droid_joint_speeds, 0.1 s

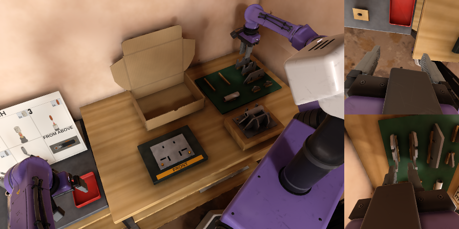R joints 126 68 43 58 -40 -104 124, 499 -626 116, -1 -1 -100, -96 29 1, 28. L joints 155 47 15 96 -26 -77 10, 523 373 165, 10 -10 -99, -42 -90 5, 94. Torso joints 709. Base. Camera 104 313 860, 44 -43 -79, -74 -67 -4

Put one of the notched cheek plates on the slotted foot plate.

[-0.10, 0.00, -0.05, -0.02, 0.00, 0.16, -0.11, 0.70, 0.02, 0.01, -0.01, 0.02, -0.01, 0.00, 0.01, 0.00, 0.000, 0.000, 0.000, 0.00]
